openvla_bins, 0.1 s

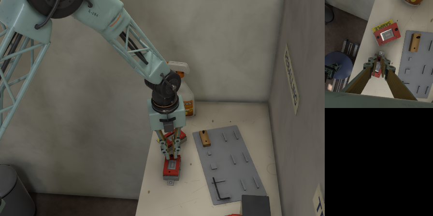R 32 163 1300, 9 73 67, 99 -14 1, 15. Camera 1059, -9 -73 -67

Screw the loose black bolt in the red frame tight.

128 128 128 125 104 107 21
